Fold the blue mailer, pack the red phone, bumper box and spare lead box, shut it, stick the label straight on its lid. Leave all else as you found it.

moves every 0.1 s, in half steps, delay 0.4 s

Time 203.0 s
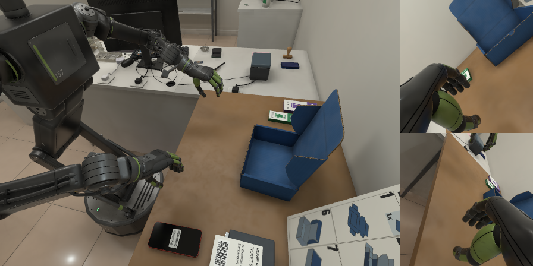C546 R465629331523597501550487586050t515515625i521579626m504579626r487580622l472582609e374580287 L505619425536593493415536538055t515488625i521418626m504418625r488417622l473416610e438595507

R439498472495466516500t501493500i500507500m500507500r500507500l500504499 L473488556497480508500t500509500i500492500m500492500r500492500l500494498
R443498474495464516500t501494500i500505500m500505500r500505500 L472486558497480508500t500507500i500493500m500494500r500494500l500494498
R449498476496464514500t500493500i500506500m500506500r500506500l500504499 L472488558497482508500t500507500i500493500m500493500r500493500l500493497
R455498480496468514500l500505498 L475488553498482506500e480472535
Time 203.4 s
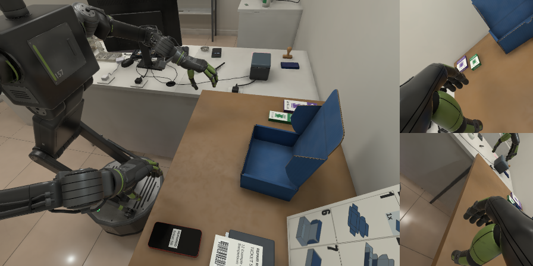C546 R450629324513599503526493596064t514508625i521586626m504586626r487587622l473588609e368577285 L499616437532595496408532524073t515497625i521409626m504409625r488408622l473409608e433593515

R472498489496480509500 L484492532
L493496510
Lt500501500
hold
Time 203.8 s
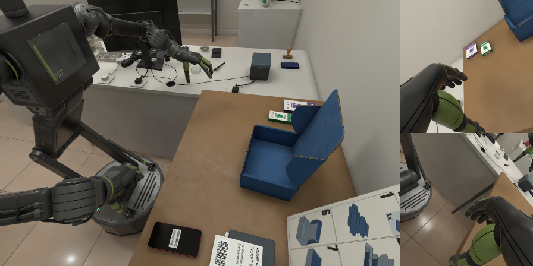C546 R438628318502600502500498600079t515500625i521594626m504594626r487594622l472594608e367575284 L493614450527596498404527510092t515507625i521399626m504400626r488399622l472401605e428589523

hold
hold
hold
R496498502 L498496503
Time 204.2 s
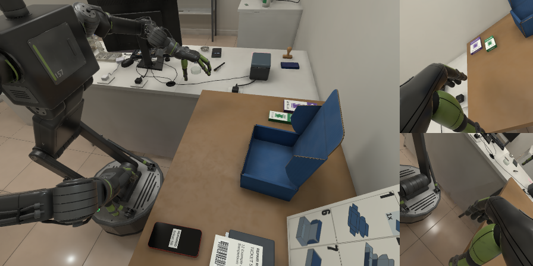C546 R436629317500600501494499600082t515498625i521595626m504595626r487596622l473594607e368575284 L492613452526596498404526507094t515508624i521399626m504399625r488398622l472399604e427586526

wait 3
B502501499
B510503494
L499500502499500502500 B520506488
B531509483
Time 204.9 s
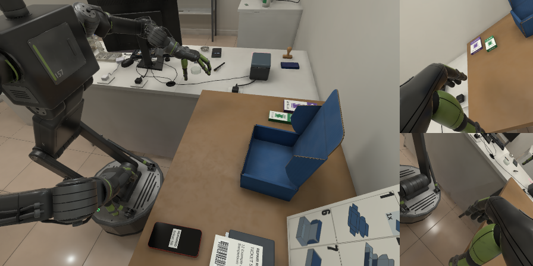C546 R436629317499600501494499600082t515498625i521595626m504595626r487596622l473594607e368575284 L492613452526596498404526507094t515508624i521399626m504399625r488398622l472399604e426586526

B540511479
B547513474
B552514471
B555515469
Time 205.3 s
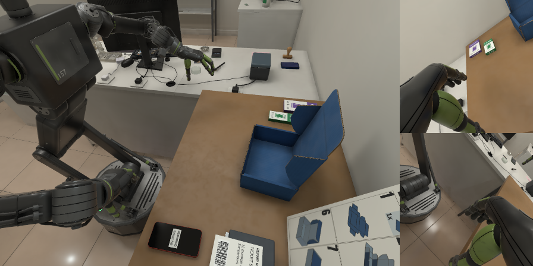C546 R438628315500600501497499600082t515498625i521595626m504595626r487596622l473594607e370575285 L497612449526596497404526510094t515508624i521399626m504399625r488398622l472399604e433586525

B556515468
B555515469
B553515470
B548513473
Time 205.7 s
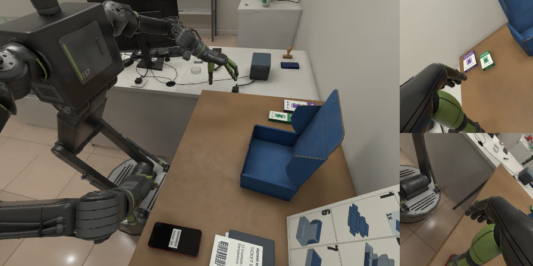C546 R453628310500600501505499600082t515498625i521595626m504595626r487596622l473594607e381575284 L523613438525597495405526517094t515508624i521399626m504399625r488398622l472399604e462586519

B541511477
R496498499 L496496499 B532509482
B523507487
B512504493
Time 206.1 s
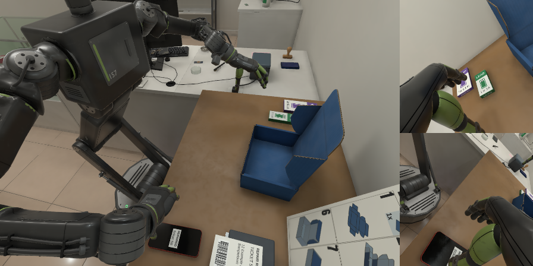C546 R468629301499600501514499599082t515498625i521595626m504595626r487596622l473594607e393575283 L549613423525597493407526526094t515508624i521399626m504399625r488398622l472399604e496586509

hold
hold
hold
hold
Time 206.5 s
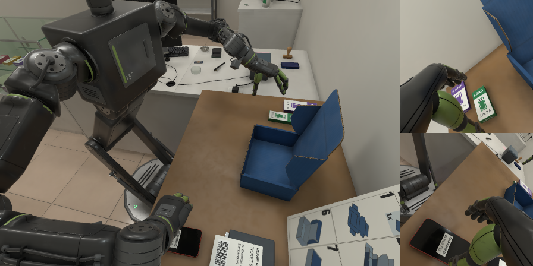C546 R475629296499600501519499598082t515498625i521595626m504595626r487596622l473594607e400575282 L563613414524597492408526531094t515508624i521399626m504399625r488398622l472399604e516585502

hold
hold
hold
hold
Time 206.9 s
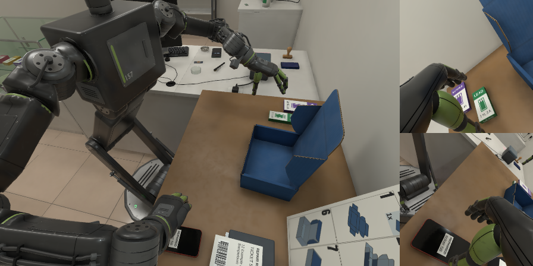C546 R474628296500600501519499598082t515498625i521595626m504595626r487596622l473594607e401575282 L562613414525597492409526531094t515508624i521399626m504399625r488398622l472399604e518585501

hold
hold
Ri500501500
Rt500497500i501504500m500502500r500493500l500501500
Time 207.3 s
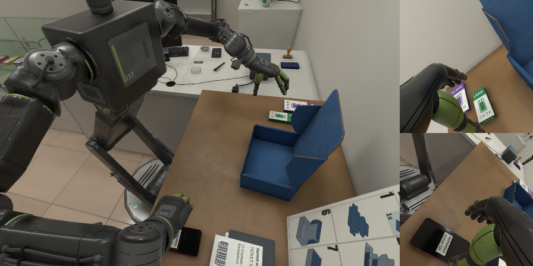C546 R475629296500600501519499598082t515498625i521595626m504595626r487596622l473594607e401575282 L563613414524597492408526531094t515508624i521399626m504399625r488398622l472399604e518586501

Rt500494499i502507499m501506500r501467491l502482503
Rt501491499i502507499m502509500r502448468l505453492
Rt501492499i502507499m502509500r502458451l506446466
Rt500495499r502482459l504469453
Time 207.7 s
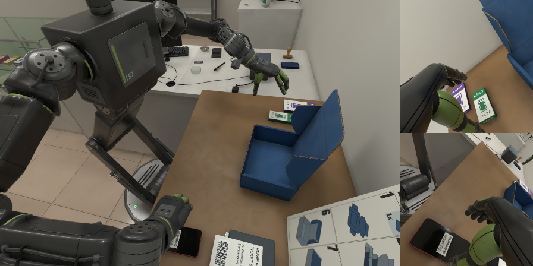C546 R475629296500600501519499598082t515498625i521596626m504595626r487595622l473594607e401575282 L563613414524597492408526531094t515508624i521399626m504399625r488398622l472399604e518586501

Rr501497478l501492466
Rl499503487
Rr500500498l501500497
R498512499t500505502i500495501m500495500r500500498l501500497
